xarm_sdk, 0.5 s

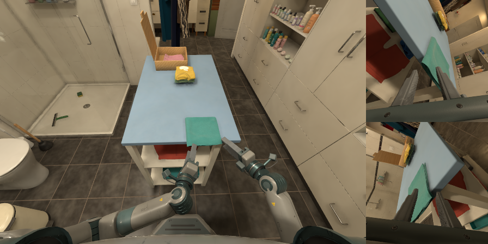R 504 -217 21, 85 42 -32, -17 -35 -92, 45. L 476 -47 4, 93 -21 -31, 21 -38 90, 46. Base. Head 0 50. Camera 129 -1 638, 64 0 -77, 0 -100 0
right.set_servo_cartesian([503.9, -217.2, 21.3, -108.9, -13.1, -59.1])
right.set_gripper_position(301)
left.set_servo_cartesian([475.8, -46.6, 3.5, 108.8, -18.1, 71.5])
left.set_gripper_position(304)
base.move(0.0, 0.0, 0.0)
head.move(-0.1, 49.9)

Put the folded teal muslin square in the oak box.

right.set_servo_cartesian([483.5, -193.1, 2.0, -108.3, -0.1, -73.8])
right.set_gripper_position(320)
left.set_servo_cartesian([480.6, -30.6, -1.9, 108.0, 0.1, 76.6])
